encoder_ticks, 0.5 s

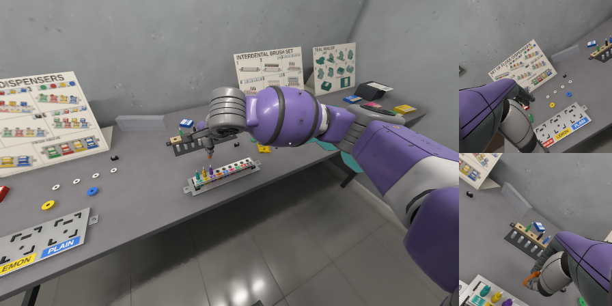R joints 101 47 -70 123 42 -88 70, 529 -126 109, 6 0 -100, 100 -1 6, 0, tips 15 36 124, 16 58 125, 7 45 63, -10 43 55. L joints 123 93 -46 125 96 -94 33, 379 358 323, 0 0 -100, -100 0 0, 96, tips 15 12 123, 21 -106 124, 4 -106 125, -13 -107 122. Torso joints 339. Base. Head -25 45. Camera 184 -35 441, 64 -31 -70, -43 -90 0
3202,2585,1247,3452,2522,1050,2846,0,15,36,124,16,58,125,7,45,63,-10,43,55,3442,3108,1524,3471,3136,973,2423,96,15,12,123,21,-106,124,4,-106,125,-13,-107,122,339,0,0,2048,1758,2555

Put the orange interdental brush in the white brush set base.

3141,2638,1233,3529,2471,1061,2883,0,17,51,119,19,44,120,7,45,63,-10,42,56,3442,3108,1524,3472,3136,972,2423,96,15,12,123,21,-106,124,4,-106,125,-13,-107,122,339,0,0,2048,1759,2555
